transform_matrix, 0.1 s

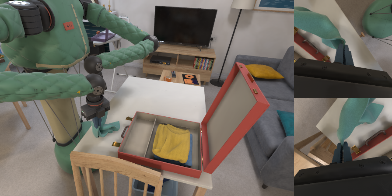R 489 -444 141, -7 0 -100, 50 86 -3, 4. L 421 -287 140, 5 -7 -100, -60 80 -8, 3. Base. Camera 815 -924 668, -17 81 -57, 97 23 3
right matrix: -0.861 0.503 -0.073 0.489 0.504 0.864 0.003 -0.444 0.065 -0.034 -0.997 0.141; gripper: 0.004
left matrix: -0.799 -0.599 0.047 0.421 -0.601 0.796 -0.068 -0.287 0.003 -0.083 -0.997 0.140; gripper: 0.003
base: 0.000 0.000 0.000

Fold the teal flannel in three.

right matrix: -0.767 0.639 -0.067 0.488 0.640 0.768 0.005 -0.441 0.055 -0.038 -0.998 0.168
left matrix: -0.707 -0.707 0.028 0.431 -0.707 0.704 -0.067 -0.273 0.027 -0.067 -0.997 0.168; gripper: 0.004
